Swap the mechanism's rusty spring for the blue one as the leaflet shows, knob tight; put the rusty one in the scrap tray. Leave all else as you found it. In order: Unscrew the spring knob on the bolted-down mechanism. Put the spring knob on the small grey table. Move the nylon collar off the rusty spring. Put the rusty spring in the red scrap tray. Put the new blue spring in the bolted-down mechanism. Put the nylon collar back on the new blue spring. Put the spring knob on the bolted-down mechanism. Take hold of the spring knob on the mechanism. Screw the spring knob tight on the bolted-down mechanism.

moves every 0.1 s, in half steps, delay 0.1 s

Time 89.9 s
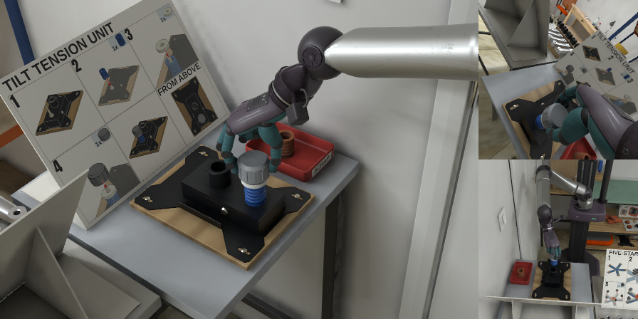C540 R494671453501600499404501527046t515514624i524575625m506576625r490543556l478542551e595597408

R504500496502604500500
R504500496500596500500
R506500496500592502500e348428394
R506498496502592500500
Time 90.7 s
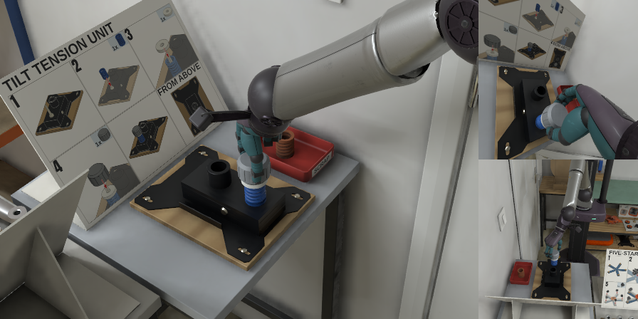C540 R495672453499600499490501599046t517515624i524576626m506576625r490543556l478542551e551566375

R502498496500636498500
R502500496500638498500
R502500496500640498500e414576541
R502498494500614498500
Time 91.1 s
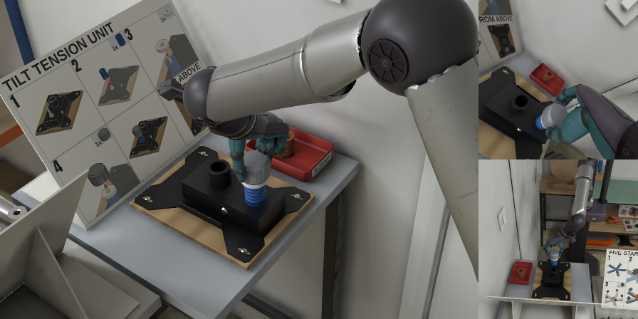C540 R495672453499600500565500576046t517515624i524575626m506576625r490543556l478542551e535572375

R500498494498568498500t499521496i498486497
R500498494498528500500
hold
hold
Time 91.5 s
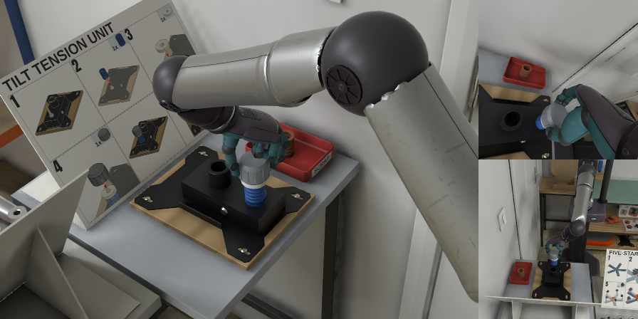C540 R495672453500600500590500543046t517515624i524575626m506576625r490543556l478542551e527581380

hold
R502498498500500500500
hold
Rt498521496
hold
R502498498500500500500
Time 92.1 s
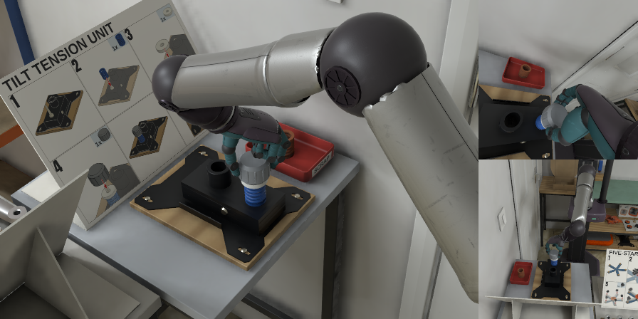C540 R495672453500600500591500542046t517515624i524575626m506576625r490543556l478542551e526581380

hold
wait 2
R500498496500494500500t498515498i499491499m500491498
R500500494500486500500t499504500i500497500m500497500
R500500494498470502500t500499500i500501500m500501500
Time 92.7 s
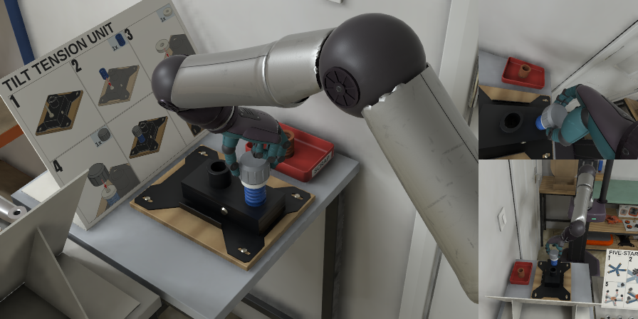C540 R495672453501600501591499542046t517514624i524575626m506576625r490543556l478542551e526582380

R500500496498450502500t500497500i500503500m500503500
R500500498500418500500t499495500i500506500m500506500
R500498500500388500500t498493500i499508500m500508500r500499502l500499501
R500496500500370500500t499497500r500498506l501498505e583438471
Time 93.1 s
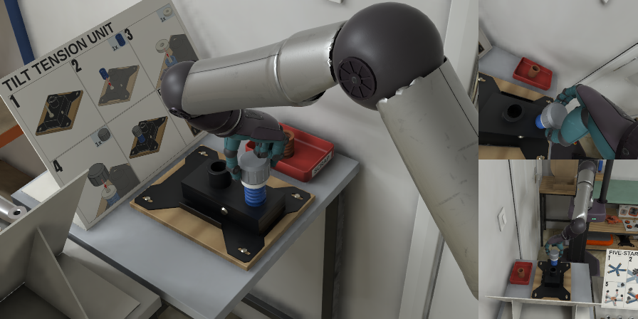C540 R495672453500600500577500564053t517511624i524579626m506579625r490543556l478542551e530577377

R502496500500364500500t499500500i500503500m500503500r500498505l500498504
R500498498502366500500r500497505l501498506
R500500496502372502500r500498503
R500498496500382502500r500499503l501500504
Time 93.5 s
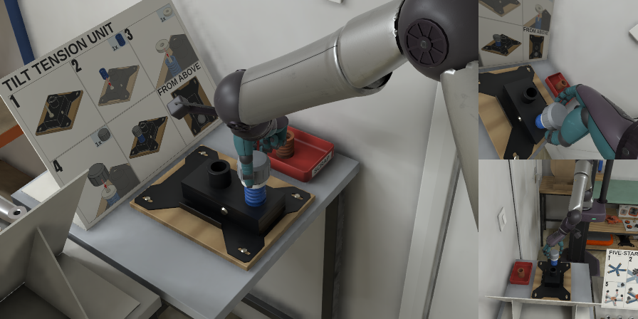C540 R495672453501600499510501600061t516509624i524585626m506585625r490540561l478539556e544567374

R502498498500394502500l500500502e626510565
R502496502502404502500r500500502
R502496502502406502500r500501501
R502494502502402504500r500501501
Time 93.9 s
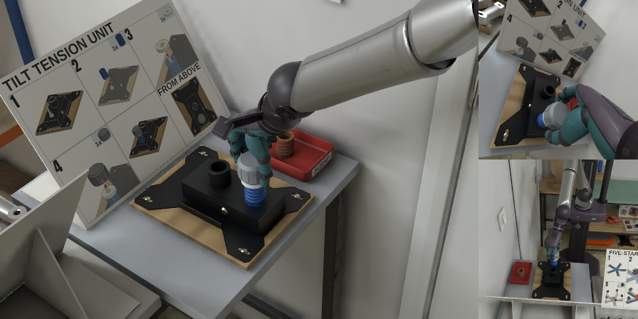C540 R495673452502600499447502585061t516509624i524585626m506585625r490539565l479539559e564568383

R502492502500398504500r500501501e669634619
R502490504500388504500e645668618
R502490504500378504500e598684609
R504492502500370504500e535678596
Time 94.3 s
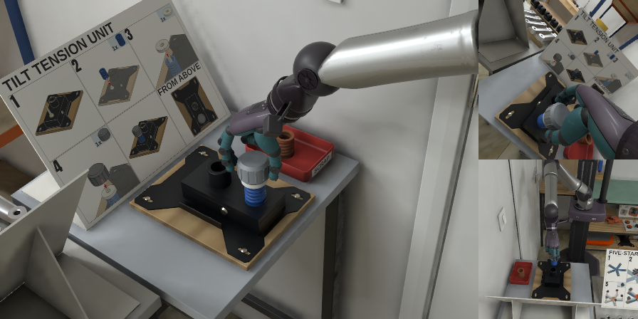C540 R495672452502600500408502539061t516509624i524585626m506585626r490540566l479539559e590587402

R504496500498364502500e476654579
R504498498498360502500
R502500498498362502500
R502500496498398502500
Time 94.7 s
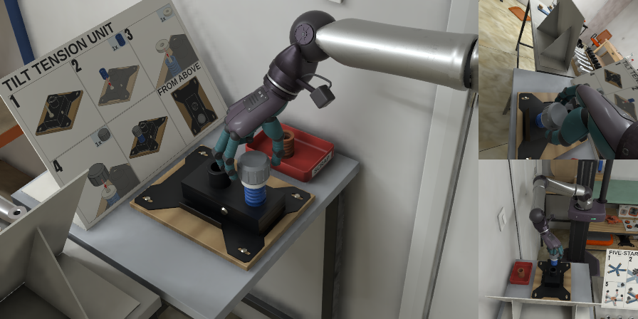C540 R495671453501600500408501462061t516509624i524585626m506585626r490540566l479539559e591614416

R500498496500442500500
hold
hold
hold
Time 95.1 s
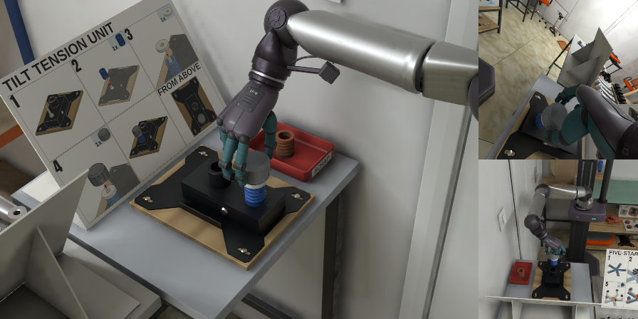C540 R495671453500600500434500425061t516509624i524585626m506585626r490540566l479539559e579620420

hold
hold
R502498498500504500500t499509500i500492500m500490500
R502498498500510500500t499512500i500490500m500488500
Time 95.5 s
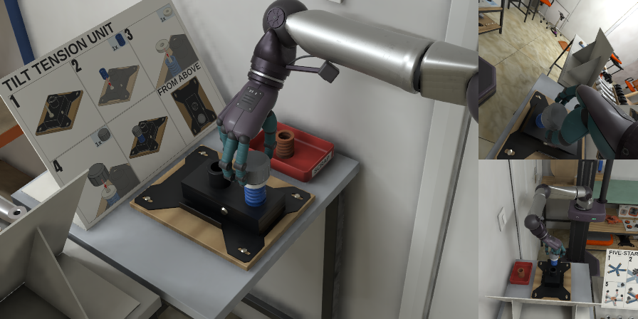C540 R495672453500600500434500425061t516509624i524585626m506585626r490540566l479539559e578620420

R502498498500524500500t500512500i500490500m500489500
R500500498500544500500t501503499i499500499m500499499e546490491
R500500500500578500500t502511498i499498499m500496498r500500498l500501498
R500498500500610502500t503519497i499495499m500493497r500500497l501500497
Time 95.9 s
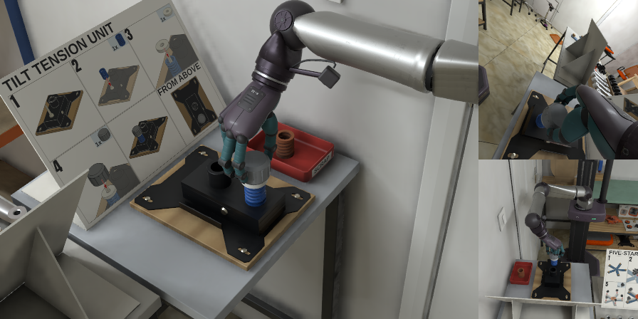C540 R495672453501600500422501438049t514514624i524578626m506578626r490540566l479539559e582619419

R500498498500630502500t502519497i499493499m500492498l501501497e587404445
R500498496502636502500t502521497i499490499m500489498r500500497l501501497
R500498496502632502500i499489498r500500497
R500500496502626502500t502521496l500500498
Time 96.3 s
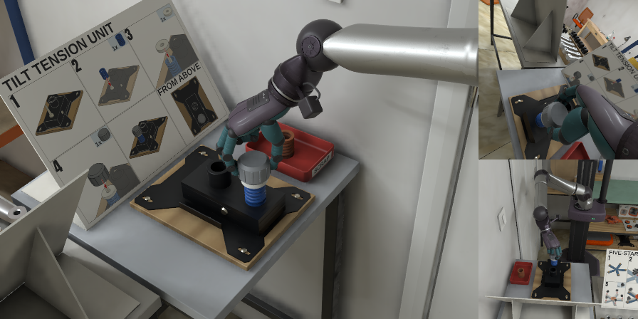C540 R495672453502600500400502509046t515516624i524578625m506577625r490540562l479540556e596604411

R500500496502614504500r500500497l500500498
R500500496502604502500
R502498498502594502500i499491499r500501497l500501498e346396388
R502498498502592502500
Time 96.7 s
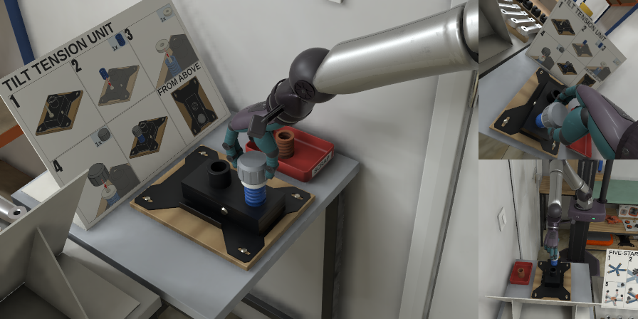C540 R495672453501600499428501569046t513516624i524577625m506577625r490540559l479540553e580576394

R502496498502590502500
R500496498502590500500t505521496r499501498l500501498
R500496500502598500500e393498448
R500496500502614500500
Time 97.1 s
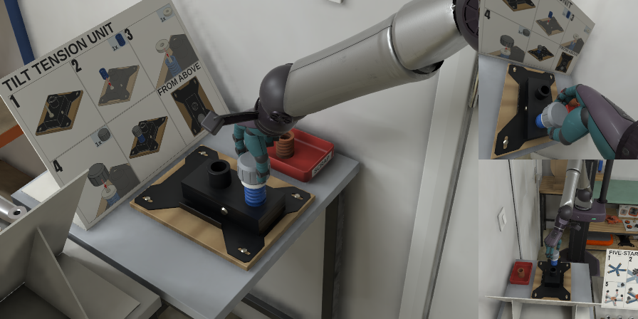C540 R495672453500600499474501597046t514516624i524577625m506577625r490541557l478542551e555566377

R500496500502630500500r500502499
R500496500502638498500
R500496500502640498500e407562527
R500496500500640498500
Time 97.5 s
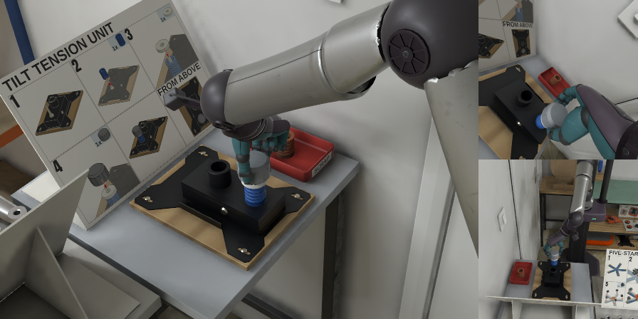C540 R495672453499600499548501588046t515516624i524577625m506576625r490543555l478542550e539570374

R502496498500614498500
R500496498500568498500
R502496498500528498500
hold
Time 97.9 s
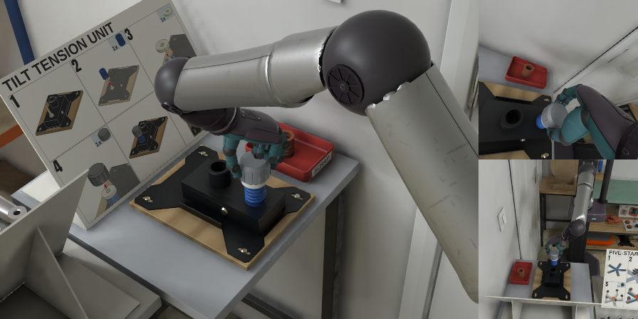C540 R495672453500600500589500545046t515516624i524577625m506576626r490543555l478542550e527580380

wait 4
R502496502
hold
R504494504
hold
hold
R502498500500500500500
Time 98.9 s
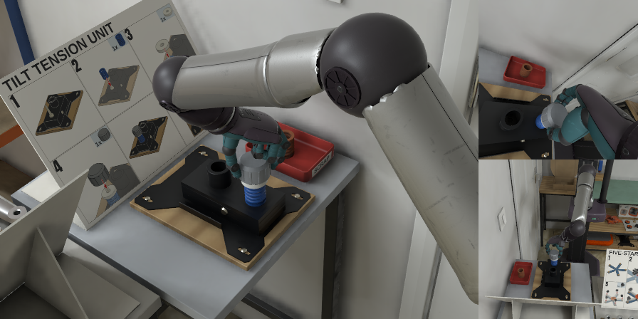C540 R495672453500600500590500544046t515516624i524577625m506576626r490543555l478542550e526581380

hold
hold
hold
R502498500
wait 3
Ri499492499
R502496502500498500500t501510499i500496500m500495499
R504494502502492500500t500499500i500501500m500501500
R504494502502476500500t500497500i500502500m500502500
R502496502502456500500t500496500i500504500m500504500
R502498502500422500500t500495500i500507500m500508500r500498502l500499502
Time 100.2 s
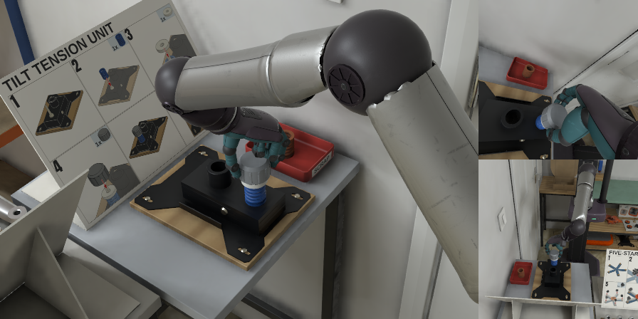C540 R495671453500600500586500551051t515512624i524579626m506578626r490543555l478542550e527580379

R502500500500390500500t500495500i500505500m500506500r500499504l500499503
R502498498500370500500t500498500r500498507l501498506e583438471
R502498496500364500500l500499503
R500498496500368500500t500501500r500499503
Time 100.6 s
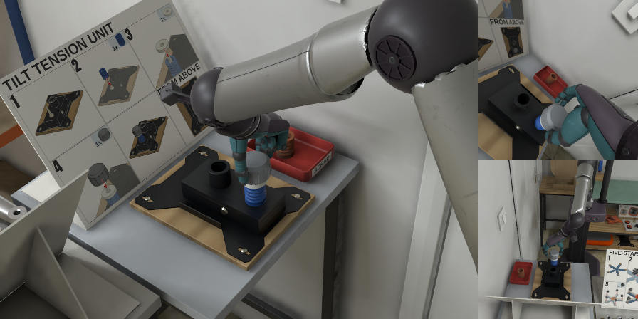C540 R495672454500600500538500592061t515508624i524584626m506584626r490541561l478540555e536571374

R500500496500374502500r500500502l500500502
R500500496500384502500r500500502
R502500498500396502500
R502498500502406502500r500500502l500500502e641532586
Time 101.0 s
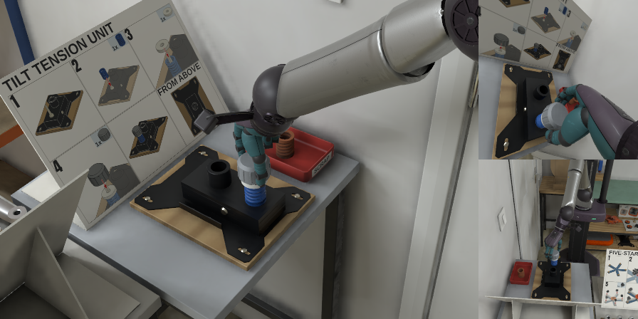C540 R495672453501600499465501594060t515509624i524584626m506584626r490541564l478540557e553566376

R502498502500406502500
R502496502500404502500
R502492502500400504500r500499501
R502490502498390504500l501499501
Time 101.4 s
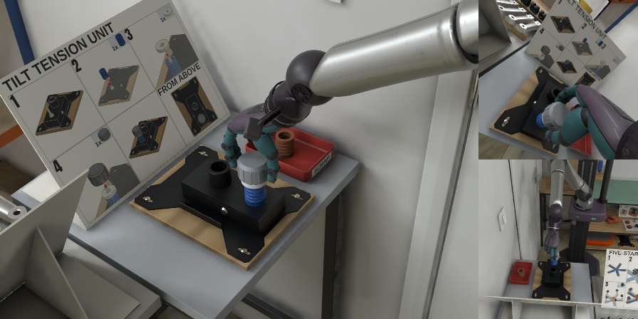C540 R495673453502600500420502560060t515509624i524584626m506584626r490541565l478540559e578574392

R502492502498378504500
R502494502498370504500
R502496500498364502500
R502498496498362502500
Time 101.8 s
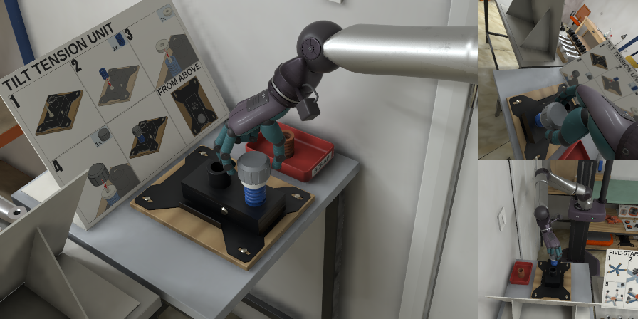C540 R495671454501600501400501492060t515509624i524584626m506584626r490540566l479539560e596602410

R502500494496362500500e389594550
R502500494496398500500
R502500494496442500500
hold
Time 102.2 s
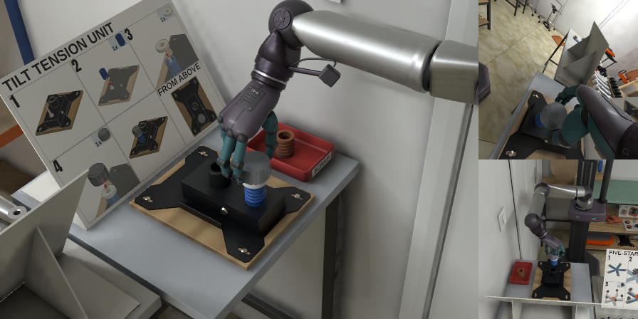C540 R495672453500600501431500428060t515509624i524584626m506584626r490540566l479539560e581619420

hold
hold
hold
hold
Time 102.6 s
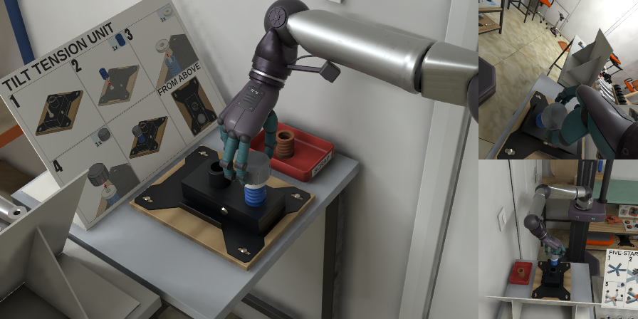C540 R495672453499600500434500425060t515509624i524584626m506584626r490540566l479539560e579620420

hold
R498500496
hold
hold
hold
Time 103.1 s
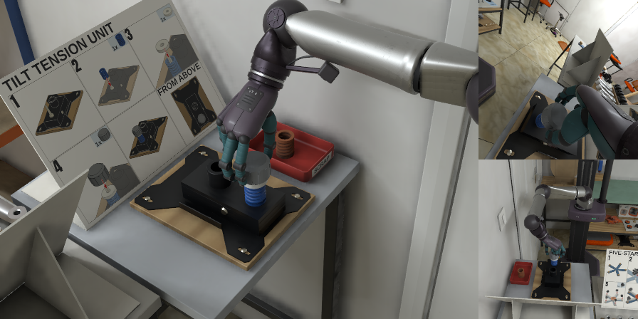C540 R495672453500600500434500425060t515509624i524584626m506584626r490540566l479539560e578620420

R502500498500504500500t500504500i500497500m500496500
R502498498500510500500t500512500i500488500m500488500
R502498498500524500500t500512500m500488500
R500498498500544500500t500502500i499500500m500499499
R500498498502578500500t501509499i499501499m500500498r500501498l500500498e577464478
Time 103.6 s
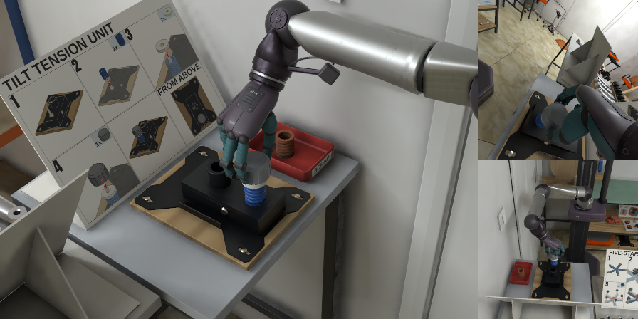C540 R495672453500600500430500429048t515514625i524577626m506577626r490540566l479539560e580620420

R500498498502610500500t502517498i499497499m500496498r500500497
R502498498500630502500t502520497i499492499m500493498l501500497
R500498496500636502500t503518497m500492498r500500497l501501497
R500498496500632502500t503521496i499488499m500489498r500500497e493344414
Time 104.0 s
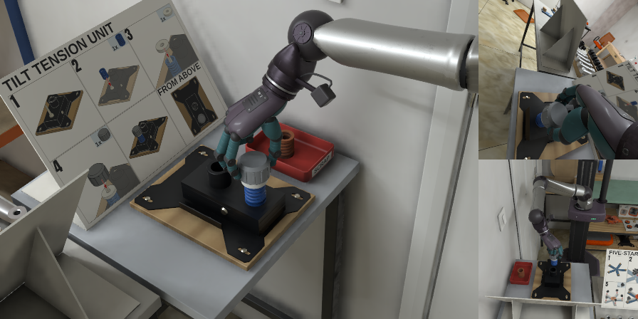C540 R495672453501600500402501478047t514516625i524579625m506578625r490540564l479539558e594610414

R498500496502626502500r500500497l501500498
R498500496502614502500r500500497l500500498
R500498496502602502500i499490498l500500498
R500498496502592502500r500501497l500500498
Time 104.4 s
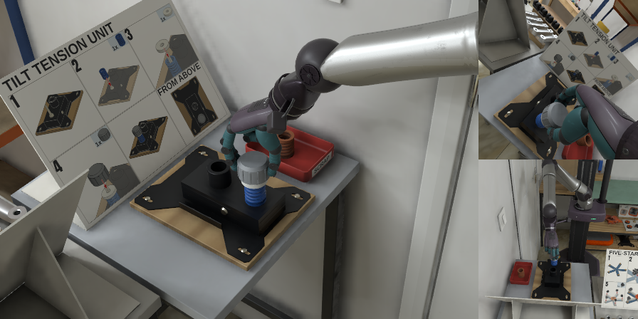C540 R495672453501600499414501552046t513515624i524577626m506577625r490540560l479539554e586582398

R502498496502588502500
R500496498502588500500t505522496l500501498e357454408
R500496498502590500500r499501498
R500496498502598500500
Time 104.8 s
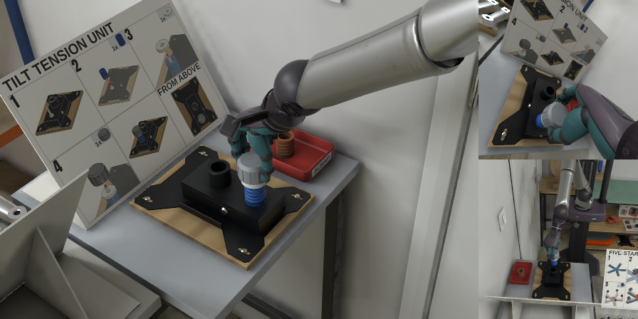C540 R495672453500600499453501588046t513516624i524577625m506577625r491541558l479540552e561567381

R500496498502614500500e396512464
R500496498502628500500t505521496r500502499l500501499
R500496500502636498500
R500496498502638498500
